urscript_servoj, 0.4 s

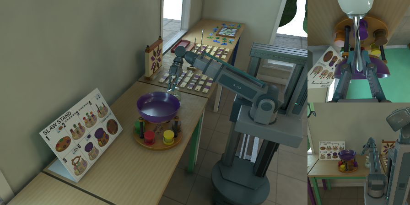R joints 91 108 55 55 36 -105 100, 164 -546 204, 56 -1 -83, 2 100 0, 12. Torso joints 530. Base. Camera 1331 -120 971, -74 -35 -58, -43 91 0
servoj([1.5964, 1.8776, 0.055, 0.055, 0.6210, -1.8255, 1.7408])
rq_move(222)
set_torso([0.530])
set_base([0.000, 0.000, 0.0000])

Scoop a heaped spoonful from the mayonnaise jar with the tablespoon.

rq_move(255)
